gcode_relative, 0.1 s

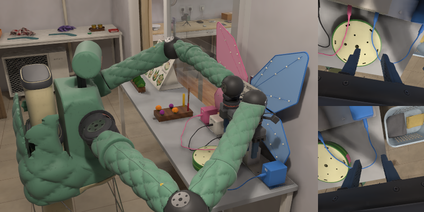R 574 -526 174, 1 0 -100, -9 -100 0, 42. L 587 -369 176, 1 0 -100, -9 -100 0, 45. Base. Camera -158 -1383 859, 35 84 -41, 92 -40 -2

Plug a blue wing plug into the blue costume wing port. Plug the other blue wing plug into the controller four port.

T1 G91 G1 X-1.9 Y0.3 Z2.5
T2 G91 G1 X-2.1 Y0.3 Z2.5
